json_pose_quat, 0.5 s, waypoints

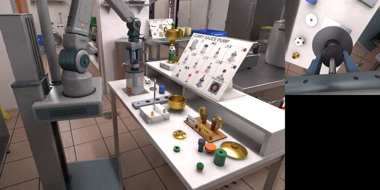R 385 283 218, 0 0 -100, -71 -70 0, 48. Base. Camera 211 -935 527, 17 90 -41, 98 -18 0
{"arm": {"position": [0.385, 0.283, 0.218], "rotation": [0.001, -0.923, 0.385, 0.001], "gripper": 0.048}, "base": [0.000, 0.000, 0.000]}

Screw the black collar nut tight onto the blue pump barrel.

{"arm": {"position": [0.386, 0.283, 0.217], "rotation": [-0.003, -0.611, 0.792, -0.001], "gripper": 0.038}}
